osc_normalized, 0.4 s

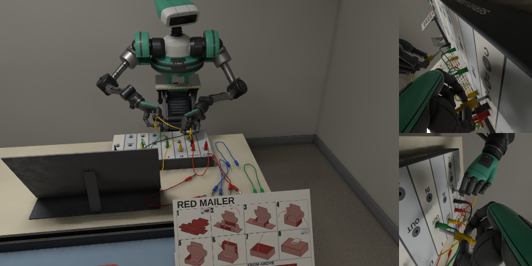R 615 -140 153, 74 14 -66, -18 98 1, 2, tips 17 34 107, 18 56 108, 6 45 62, -10 43 56, -22 42 51. L 613 25 102, 91 4 -42, -1 100 7, 3, tips 18 -33 107, 19 -57 109, 7 -45 63, -10 -43 56, -22 -42 50. Base. Camera 2098 -107 924, -87 10 -48, 12 99 0

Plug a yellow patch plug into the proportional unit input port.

[0.000, 0.000, 0.000, 0.000, 0.000, 0.000, 1.00, 0.000, 0.000, 0.000, 0.000, 0.000, 0.000, 0.000, 0.000, 0.000, 0.000, 0.000, 0.000, 0.000, 0.000, 0.000, -0.001, 0.002, -0.059, 0.000, 0.079, 0.014, 1.00, 0.011, -0.065, -0.041, 0.013, 0.059, -0.047, 0.000, 0.000, 0.006, 0.000, 0.000, 0.000, 0.004, 0.006, 0.007, 0.000, 0.000, 0.000]
